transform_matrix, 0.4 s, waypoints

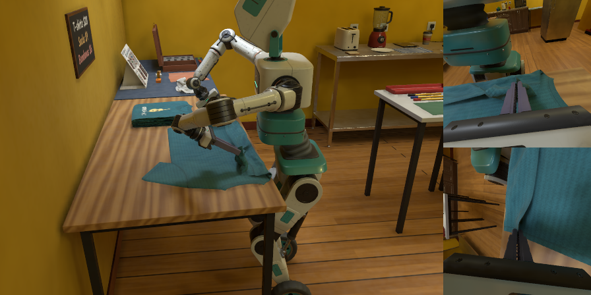R 284 -334 40, -61 -8 -79, 78 11 -61, 3. L 238 175 85, -85 -11 -52, -13 99 0, 5. Base. Camera 293 1576 734, 0 -91 -41, -100 0 -2
right matrix: -0.134 0.784 -0.606 0.284 0.991 0.107 -0.080 -0.334 0.002 -0.612 -0.791 0.040; gripper: 0.003
left matrix: -0.512 -0.131 -0.849 0.238 -0.071 0.991 -0.110 0.175 0.856 0.004 -0.517 0.085; gripper: 0.005
base: 0.000 0.000 0.000

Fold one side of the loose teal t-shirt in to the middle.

right matrix: -0.133 0.787 -0.602 0.291 0.991 0.108 -0.078 -0.334 0.003 -0.607 -0.795 0.037; gripper: 0.006
left matrix: -0.518 -0.130 -0.845 0.239 -0.070 0.991 -0.110 0.175 0.853 0.002 -0.523 0.085; gripper: 0.006
